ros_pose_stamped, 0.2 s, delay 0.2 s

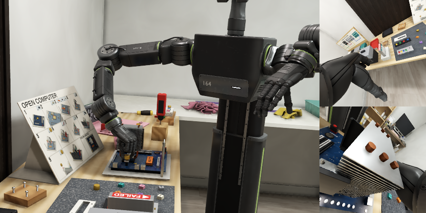R 346 -255 63, 0 1 -100, -28 96 0, 5, tips 6 26 105, 22 50 106, 6 38 59, -8 35 52, -18 34 46. L 494 294 351, 0 0 -100, -87 50 0, 81, tips 13 10 103, 18 -89 104, 3 -90 105, -11 -90 102, -24 -88 86. Base. Camera 1341 517 513, -82 -53 -20, -55 83 6
right_pose: {position: {x: 0.3455, y: -0.2549, z: 0.0628}, orientation: {x: -0.140, y: 0.990, z: 0.003, w: 0.003}}
right_gripper: {position: 0.0050}
right_thumb: {thumb_x: 0.0055, thumb_y: 0.0265, thumb_z: 0.1053}
right_index: {index_x: 0.0221, index_y: 0.0500, index_z: 0.1056}
right_middle: {middle_x: 0.0058, middle_y: 0.0381, middle_z: 0.0586}
right_ring: {ring_x: -0.0084, ring_y: 0.0346, ring_z: 0.0518}
right_little: {little_x: -0.0182, little_y: 0.0338, little_z: 0.0465}
left_pose: {position: {x: 0.4935, y: 0.2944, z: 0.3510}, orientation: {x: -0.500, y: 0.866, z: -0.002, w: 0.000}}
left_gripper: {position: 0.0806}
left_thumb: {thumb_x: 0.0127, thumb_y: 0.0104, thumb_z: 0.1033}
left_index: {index_x: 0.0177, index_y: -0.0891, index_z: 0.1042}
left_middle: {middle_x: 0.0033, middle_y: -0.0896, middle_z: 0.1052}
left_ring: {ring_x: -0.0105, ring_y: -0.0901, ring_z: 0.1021}
left_little: {little_x: -0.0237, little_y: -0.0879, little_z: 0.0857}
base: {forward: 0.0000, left: 0.0000, turn_left: 0.000}

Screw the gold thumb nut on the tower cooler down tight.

right_pose: {position: {x: 0.3453, y: -0.2551, z: 0.0624}, orientation: {x: -0.140, y: 0.990, z: 0.003, w: 0.002}}
right_gripper: {position: 0.0117}
right_thumb: {thumb_x: 0.0057, thumb_y: 0.0216, thumb_z: 0.1039}
right_index: {index_x: 0.0203, index_y: 0.0567, index_z: 0.1050}
right_ring: {ring_x: -0.0085, ring_y: 0.0346, ring_z: 0.0510}
right_little: {little_x: -0.0180, little_y: 0.0339, little_z: 0.0463}
left_pose: {position: {x: 0.4935, y: 0.2942, z: 0.3510}, orientation: {x: -0.500, y: 0.866, z: -0.002, w: 0.000}}
base: {forward: -0.0001, left: -0.0001, turn_left: 0.000}
